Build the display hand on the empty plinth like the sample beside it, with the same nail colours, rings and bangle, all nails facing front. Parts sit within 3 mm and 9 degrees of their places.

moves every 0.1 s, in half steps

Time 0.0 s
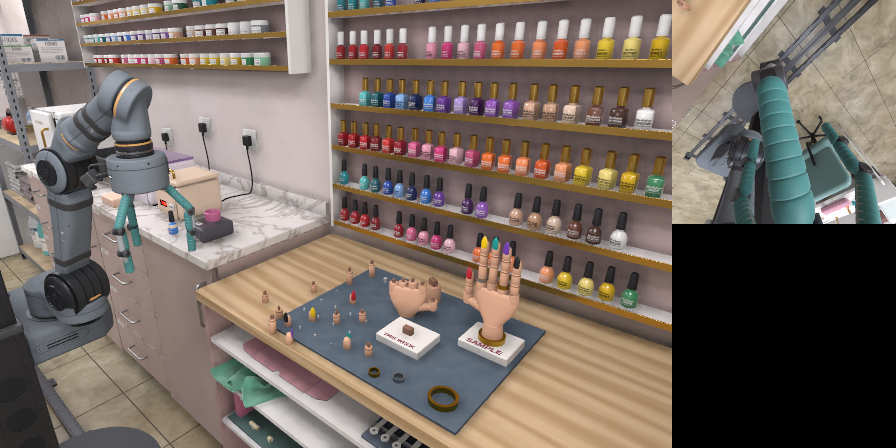C521 R409594457500600500572500431128e366554477

hold
R500498500
R500490500e500490500
R500478500e500478500
R500468500e500466500
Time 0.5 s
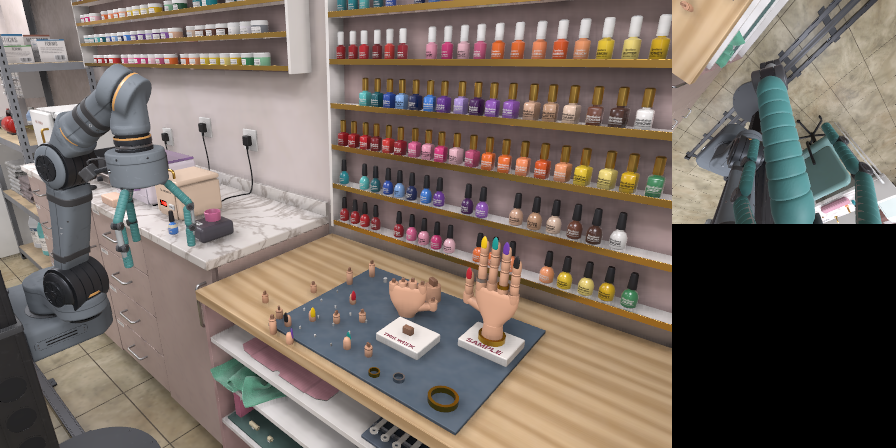C521 R409590457500600501572500431128e366551477

R500460500e502462499
R500452500e506460500
R500448500e507458509
R502450499e503456510
R500456500e500458500
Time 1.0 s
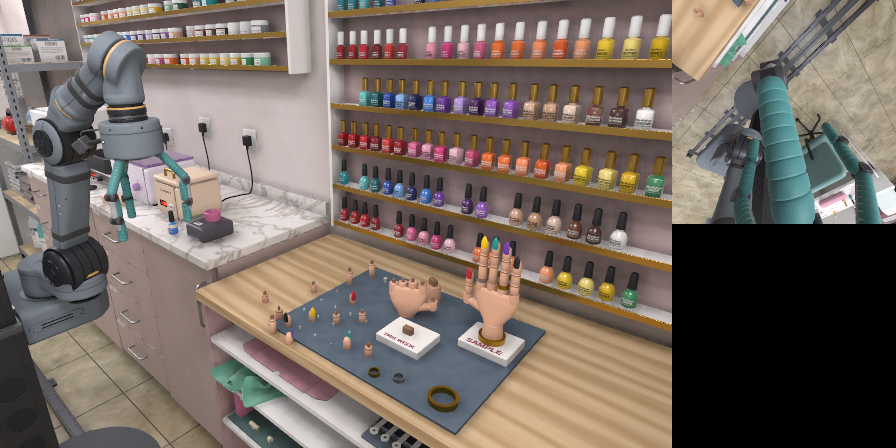C521 R409577457501600500573500431128e367540478

R500454500e498458501
R500454500e498458501
R501456502e499458498
R502454499e501458502
R501454498e501456502
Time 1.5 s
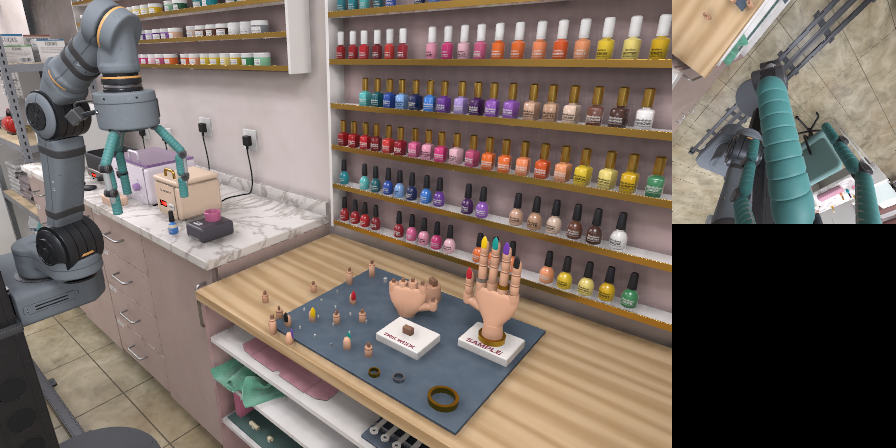C521 R409565457501600500572500431128e367527478

R500454500e498458499
R500454500e498456501
R500456500e498458499
R500456500e497458497
R500454500e498456501
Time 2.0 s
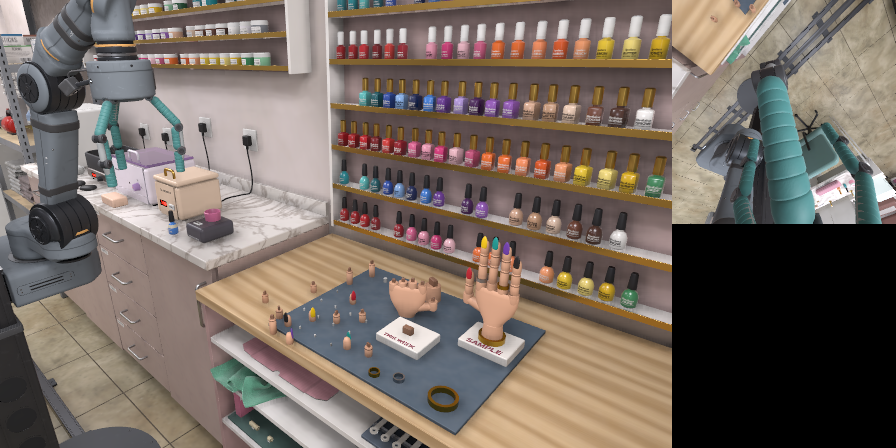C521 R409552457500600500572500431128e367515477

R500454500e499456502
R500454500e499458498
R502458499e498458494
R499464498e496458493
R500472500e493464498
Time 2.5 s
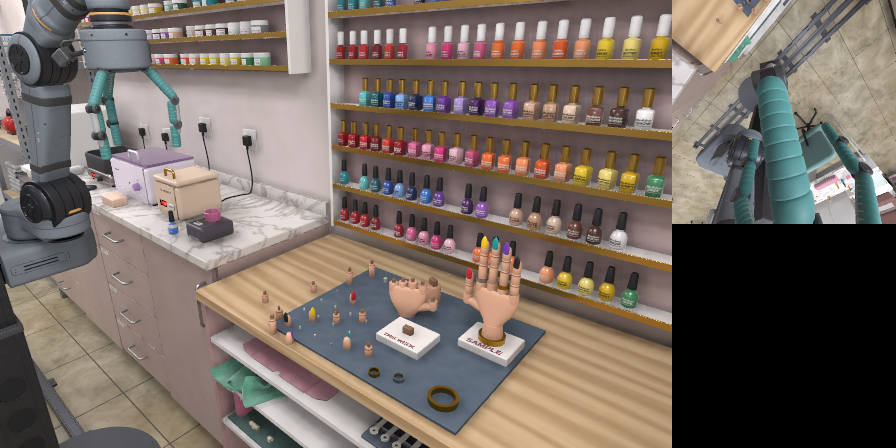C521 R409541457500600501572500431128e366503477

R500484500e494478500
R500494500
hold
hold
hold
hold
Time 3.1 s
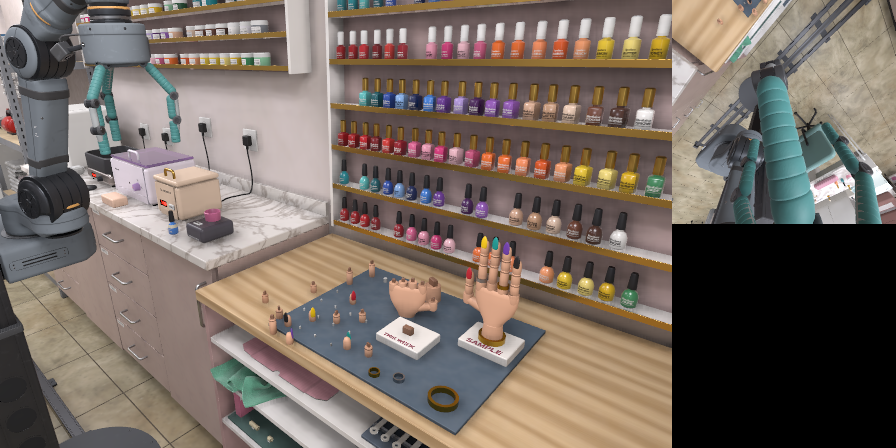C521 R409540457500600501572500431128e366500476

B500496500
B500489500
B500481500
B500474500
B501467500
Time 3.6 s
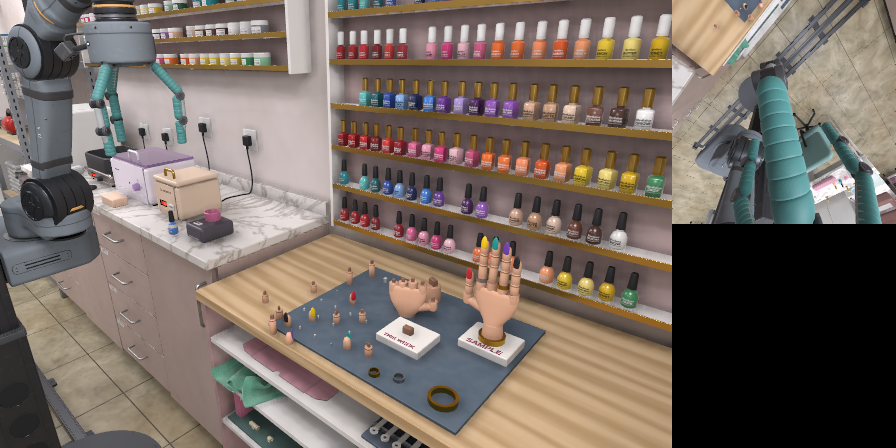C521 R415540452500600500572500431128e371500471

B501461500
B500456500
B500450500
B500445500
B501441500
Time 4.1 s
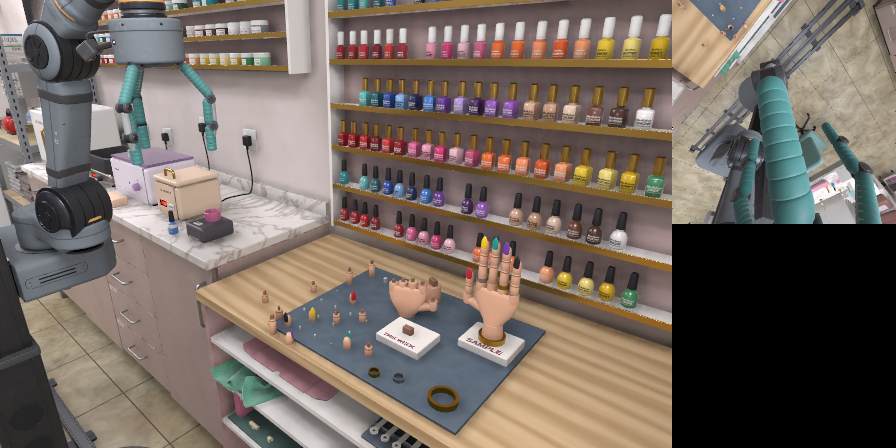C521 R433540434500600500572500431128e390500454

B501437500
B500434500
B501432500
B501431500
B500430500
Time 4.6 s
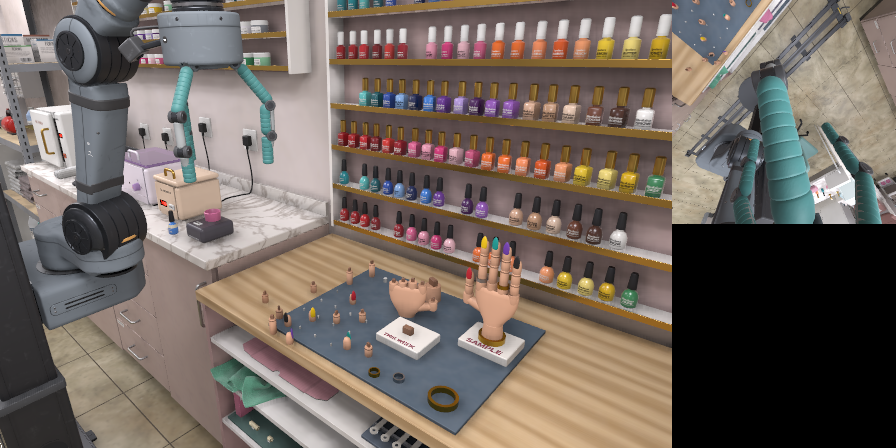C521 R461540409500600500572500431128e417500428

B500430500
B501430500
B501432499
B500434499
B501437500
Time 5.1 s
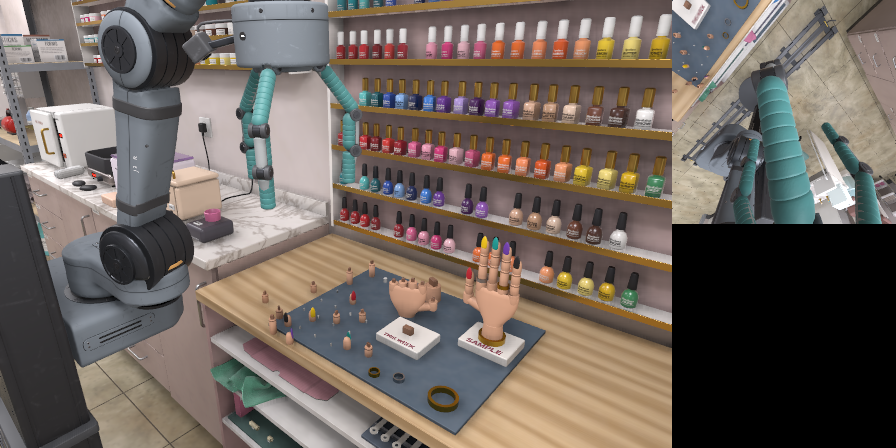C521 R489540383500600501572500431128e444500402

B501441500
B500445500
B500450500
B501456500
B501462500
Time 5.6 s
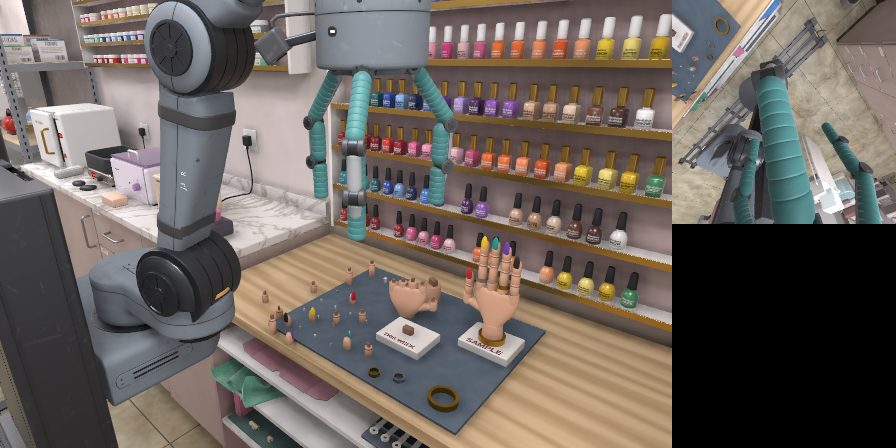C521 R510540362500600501572501431128e466500382

B500468500
B500474500
B500481500
B500488500
hold
